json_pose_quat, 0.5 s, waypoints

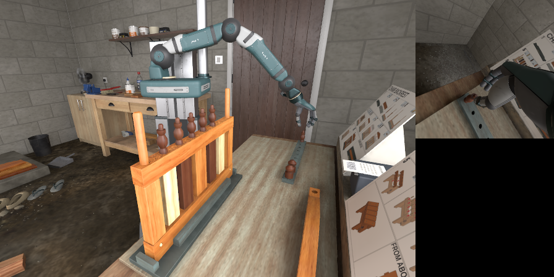R -37 703 900, 0 0 -100, -11 99 0, 27, tips 15 26 124, 21 68 125, 4 67 125. Base. Camera 1042 437 1199, -92 -21 -34, -21 98 -2
{"arm": {"position": [-0.037, 0.703, 0.900], "rotation": [0.001, 0.056, -0.998, 0.000], "gripper": 0.027, "thumb": [0.015, 0.026, 0.124], "index": [0.021, 0.068, 0.125], "middle": [0.004, 0.067, 0.125]}, "base": [0.000, 0.000, 0.000]}

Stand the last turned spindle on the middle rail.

{"arm": {"position": [-0.037, 0.703, 0.858], "rotation": [-0.002, 0.061, -0.998, -0.005], "index": [0.021, 0.068, 0.126], "middle": [0.004, 0.068, 0.125]}}
